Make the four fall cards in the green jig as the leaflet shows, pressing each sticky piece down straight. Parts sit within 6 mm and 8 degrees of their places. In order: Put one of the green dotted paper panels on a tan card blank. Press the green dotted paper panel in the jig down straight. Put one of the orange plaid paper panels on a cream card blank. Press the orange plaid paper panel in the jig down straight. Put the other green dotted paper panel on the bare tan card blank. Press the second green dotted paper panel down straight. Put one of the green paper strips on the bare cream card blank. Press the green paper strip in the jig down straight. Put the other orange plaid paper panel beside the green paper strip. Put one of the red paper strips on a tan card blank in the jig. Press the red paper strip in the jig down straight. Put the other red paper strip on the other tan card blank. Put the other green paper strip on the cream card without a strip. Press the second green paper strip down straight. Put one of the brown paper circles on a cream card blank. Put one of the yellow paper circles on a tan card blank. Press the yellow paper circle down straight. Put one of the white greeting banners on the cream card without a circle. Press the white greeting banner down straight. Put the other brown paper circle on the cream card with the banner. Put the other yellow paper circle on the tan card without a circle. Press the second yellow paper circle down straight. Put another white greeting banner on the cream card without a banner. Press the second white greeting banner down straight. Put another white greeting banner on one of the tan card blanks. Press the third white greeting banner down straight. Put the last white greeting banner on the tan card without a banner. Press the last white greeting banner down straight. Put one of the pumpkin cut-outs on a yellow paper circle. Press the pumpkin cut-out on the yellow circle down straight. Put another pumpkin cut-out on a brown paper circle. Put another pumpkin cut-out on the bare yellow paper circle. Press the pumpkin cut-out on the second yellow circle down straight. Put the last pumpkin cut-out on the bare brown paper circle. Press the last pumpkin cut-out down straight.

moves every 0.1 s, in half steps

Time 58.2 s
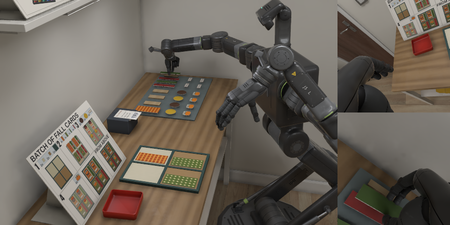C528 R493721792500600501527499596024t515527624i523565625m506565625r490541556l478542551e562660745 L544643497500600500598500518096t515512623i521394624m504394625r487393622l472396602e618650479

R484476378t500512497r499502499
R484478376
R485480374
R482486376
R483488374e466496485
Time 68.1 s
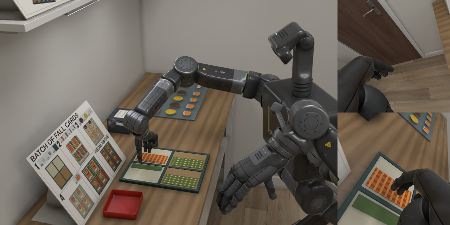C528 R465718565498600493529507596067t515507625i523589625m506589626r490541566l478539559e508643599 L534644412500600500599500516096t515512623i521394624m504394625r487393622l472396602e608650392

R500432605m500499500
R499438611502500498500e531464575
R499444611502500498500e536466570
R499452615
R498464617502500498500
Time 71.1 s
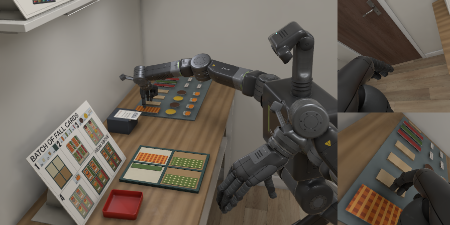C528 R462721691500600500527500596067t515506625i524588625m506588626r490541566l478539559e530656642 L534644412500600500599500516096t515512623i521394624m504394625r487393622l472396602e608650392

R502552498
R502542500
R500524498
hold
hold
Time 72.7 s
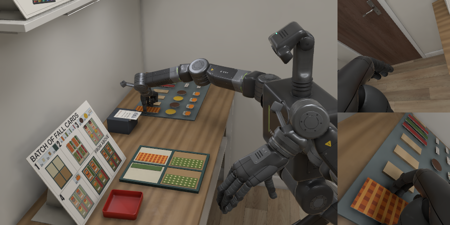C528 R463730690500600500527500596054t514512624i524581625m506582625r490541562l479539557e528661640 L534644412500600500599500516096t515512623i521394624m504394625r487393622l472396602e608650392

Rl501500498
Ri500492500r500500497l500500498
Rl500500498
R500498500r500501497l500500498
R502482498
R503464494r500501498l500501498
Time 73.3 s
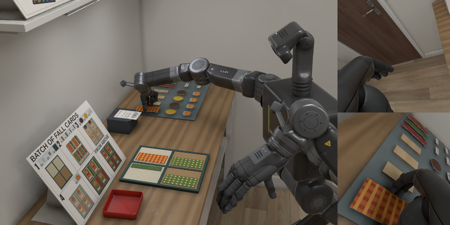C528 R463728690500600500527500596054t515512624i524580626m506581625r490541558l479540553e528661641 L534644412500600500599500516096t515512623i521394624m504394625r487393622l472396602e608650392

R513456484
R523462469
R531470456r500501499l500501499
R537478445
R542482436500500500500
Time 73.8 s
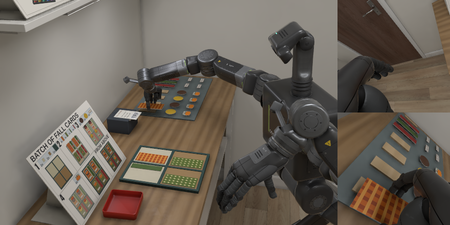C528 R469721680500600501527499596054t515512624i524580626m506581625r490542556l478541551e537654649 L534644412500600500599500516096t515512623i521394624m504394625r487393622l472396602e608650392

R545484430
R548484424
R549484416e535490521
R551484406e524490514
R545484400
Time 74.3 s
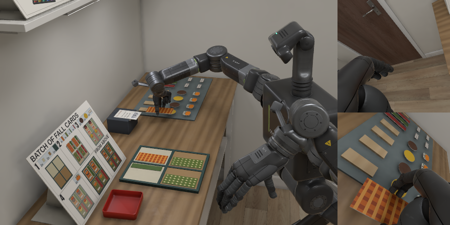C528 R481717660500600501527499596054t515512624i524580626m506581625r490542556l478541551e547652655 L534643412500600500599500516096t515512623i521394624m504394625r487393622l472396602e608650392

R541486391
R533490386
R526492383
R516494381e454484471
R508498380e441484459
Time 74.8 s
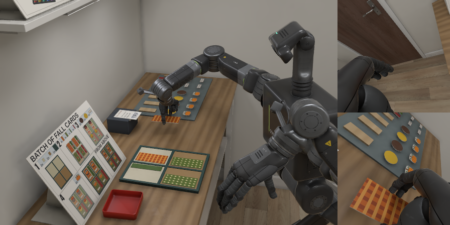C528 R488715632499600501527499596054t515512624i524580626m506581625r490542556l478541551e543650653 L534644412500600500599500516096t515512623i521394624m504394625r487393622l472396602e608650392

R502498379e436484452
R498500378e430488441
R494500380e428480430
R488502381e427472418
R481500384e431470411
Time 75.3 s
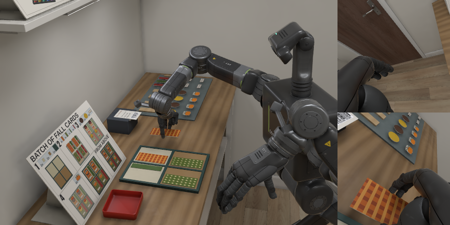C528 R486715603500600501527499596054t515512624i524580626m506581625r490542556l478541551e527646637 L534643412500600500599500516096t515512623i521394624m504394625r487393622l472396602e608651392

R475502385e434472401
R470504388e442486402
R460502389e447486393
R456506392e454490388
R449506395e461498385
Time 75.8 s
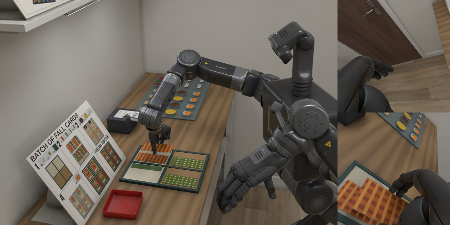C528 R477716575500600501528499596054t515512624i524580626m506581625r490542556l478541551e512641611 L534644412500600500599500516096t515512623i521394624m504394625r487393622l472396602e608650392

R447504397e467514386
R444506405e476524391
R446506413
R458504433
R470502455
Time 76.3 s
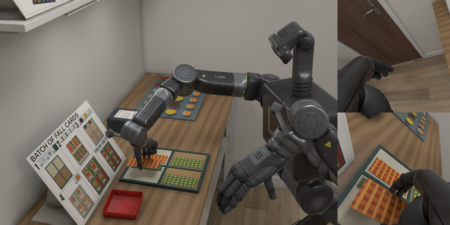C528 R465718553501600501528499596054t515512624i524580626m506581625r490542556l478541551e507646585 L534644412500600500599500516096t515512623i521394624m504394625r487393622l472396602e608650392

R483500479
hold
R502498502
hold
hold
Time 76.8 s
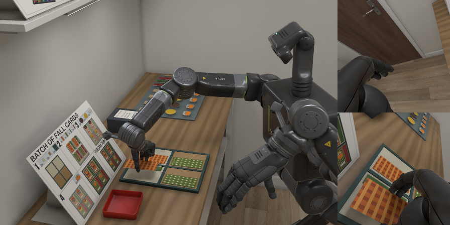C528 R463718551500600501527499596054t515512624i524580626m506581625r490542556l478541551e506648581 L534644412500600500599500516096t515512623i521394624m504394625r487393622l472396602e608650392

R501520504500504500500
R503540507500506500500
R503550507t500512499m500496500r499501499
R501540504t500509499i499494499m500497500
R502524502500502502500t500503500i500498500m500499500r500501500
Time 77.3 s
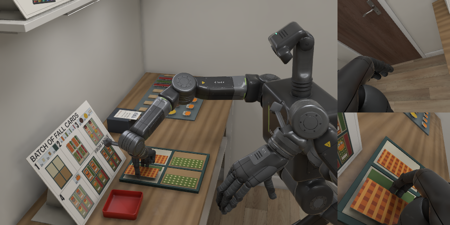C528 R463727552501600501530499595054t515512624i524580625m506582625r490543556l478541551e506653580 L534644412500600500599500516096t515512623i521394624m504394625r487393622l472396602e608650392

Rt500499500i500501500m500500499r501499501
Rt501499500i500502500m500501500
Rt501498500i500502500m500502500
Rt500498500i500503500m500503500
Rt500496500i500504500m500504500
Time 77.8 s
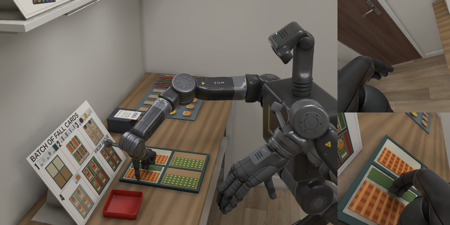C528 R463728552500600501531499595060t515509624i524584626m506584625r491542557l478541551e506654580 L534644412500600500599500516096t515512623i521394624m504394625r487393622l472396602e608650392

Rt500497500i500504500r500499502l500499502
Rr499499504l501498505
Rl500499504
Rr500499506
Rl500500502
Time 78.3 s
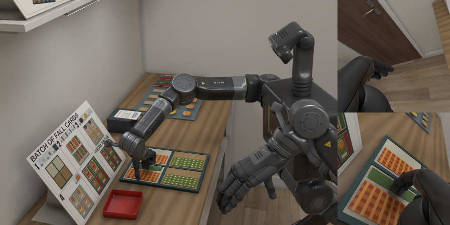C528 R463728552500600501531499595065t515507624i524587626m506587625r490540563l478540555e506654580 L534644412500600500599500516096t515512623i521394624m504394625r487393622l472396602e608650392

Rr500500504
Ri499500500r500500502
Rl500500502
Rr500500501
R503494507500500498500
R507486517502500498500l501500501
R511484534506500499500
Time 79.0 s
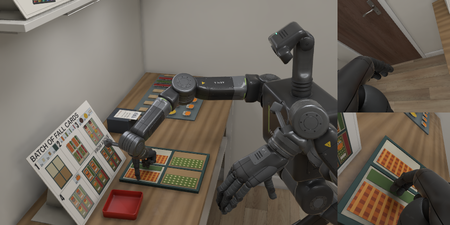C528 R464727552501600501531499595065t515507624i523587626m506587625r490540566l478540558e506653581 L534644412500600500599500516096t515512623i521394624m504394625r487393622l472396602e608650392

R517490551509500497500e501480533
R517502549509500497500
R512514530l500499501
R505516509
hold
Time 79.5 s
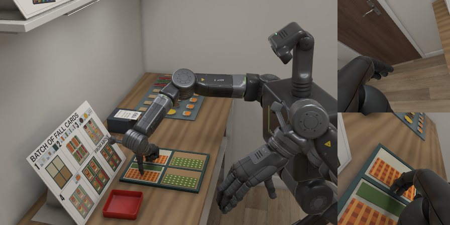C528 R466728561502600506531493595065t515507624i523587626m506587625r490540566l479539560e506652586 L534644412500600500599500516096t515512623i521394624m504394625r487393622l472396602e608650392

hold
hold
hold
R499476504500498498500t500506500i500495500m500494500
R499450508500494498500t500511500i500489500m500489500
R493422517500484500500t500512500i500489500m500488500
